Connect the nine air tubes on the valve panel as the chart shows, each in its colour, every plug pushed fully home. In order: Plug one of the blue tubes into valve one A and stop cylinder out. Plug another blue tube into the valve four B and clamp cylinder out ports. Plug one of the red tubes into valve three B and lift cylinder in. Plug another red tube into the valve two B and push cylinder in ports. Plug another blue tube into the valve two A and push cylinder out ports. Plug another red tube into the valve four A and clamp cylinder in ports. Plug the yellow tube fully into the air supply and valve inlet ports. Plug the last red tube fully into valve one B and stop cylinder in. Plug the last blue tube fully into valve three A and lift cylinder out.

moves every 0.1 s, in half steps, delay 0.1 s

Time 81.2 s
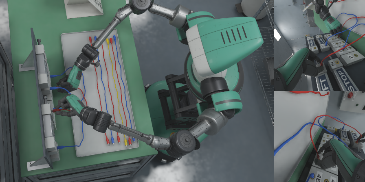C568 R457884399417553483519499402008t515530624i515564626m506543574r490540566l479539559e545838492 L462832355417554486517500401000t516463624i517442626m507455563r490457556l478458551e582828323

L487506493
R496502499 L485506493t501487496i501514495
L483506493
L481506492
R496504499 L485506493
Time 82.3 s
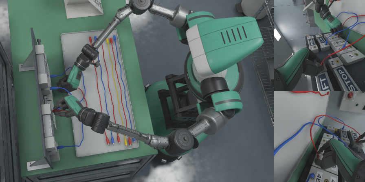C568 R457884399417553483519499402008t515530624i515564626m506543574r490540566l479539559e545839492 L461832354417554486517501401000t517463624i517442626m507455563r490457556l478458551e580829325

L481510492t499488496
L481510492
hold
hold
hold
hold
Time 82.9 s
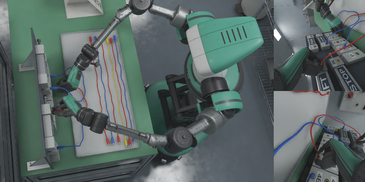C568 R457884399417553483519499402008t515530624i515564626m506543574r490540566l479539559e545839492 L459832354417554486517501401000t514461624i517443626m507455563r490457556l478458551e579829327

hold
R496504497
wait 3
L496506497t501495499i500507498
R498502500 L502500500500500500500t500499500i500501500
L504500501t500501500i500499500
R500498500 L508500502t500501500i500498500
L524498505t500502500i500498500e523490478
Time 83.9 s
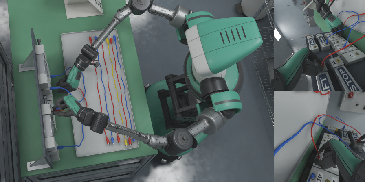C568 R457884399417553483519499402008t515530624i515564626m506543574r490540566l479539559e545839492 L460832354417554486517501401000t514463624i516442626m507455563r490457556l478458551e580829325

L537498507t501503500i500498500
L531502506500498502500t501505500i499496500m500500502r500501502l500501503
L514512503499496504500m500501507r500503504
L502508500m500500505r500502506l501502506
Lt501502500m500500503r500501503l500501503
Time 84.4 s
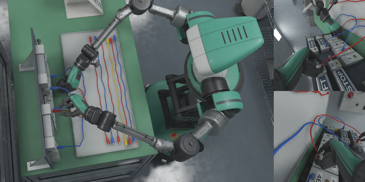C568 R457884399417553483519499402008t515530624i515564626m506543574r490540566l479539559e545839492 L466832355416552484519501402006t514468624i516438626m507456566r490458558l478459553e586827319

Li500500499m499500502r500500502l500500503
Lr500500502l500500502
Lm500500502
Lm500500502r500500502
Lm500500502r500500502l500500501
